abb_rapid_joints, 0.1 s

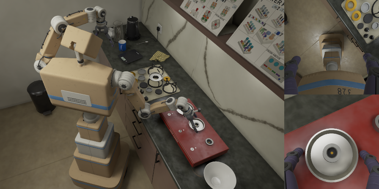R joints 2 20 79 103 20 -88 75, 76 -781 95, 6 -57 -82, -99 -10 0, 119, tips 0 -68 146, 0 68 147. L joints 159 -19 -139 63 -12 88 -58, 347 -14 455, 0 0 -100, 0 -100 0, 126, tips 0 75 146, 0 -74 147. Torso joints 579. Base. Camera -925 -585 1333, 68 14 -72, 23 -97 3
T_ROB_R: MoveAbsJ [2.3,20.2,78.7,102.6,20.0,-87.7,75.0], vmax, fine, tool0;
T_ROB_R: g_MoveTo 119.1;
T_ROB_R: Set_thumb [0.0,-68.2,146.5];
T_ROB_R: Set_index [0.0,67.5,146.6];
T_ROB_L: MoveAbsJ [158.5,-19.4,-139.4,63.5,-12.0,87.5,-57.8], vmax, fine, tool0;
T_ROB_L: g_MoveTo 126.1;
T_ROB_L: Set_thumb [0.0,74.6,146.0];
T_ROB_L: Set_index [0.0,-74.1,146.5];
Set_torso [579.4];
Set_base [0.0,0.0,0.0];

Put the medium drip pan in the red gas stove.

T_ROB_R: MoveAbsJ [-0.1,22.1,75.7,106.0,21.4,-92.8,77.6], vmax, fine, tool0;
T_ROB_R: g_MoveTo 126.1;
T_ROB_R: Set_thumb [0.0,-75.2,145.4];
T_ROB_R: Set_index [0.0,74.5,145.8];
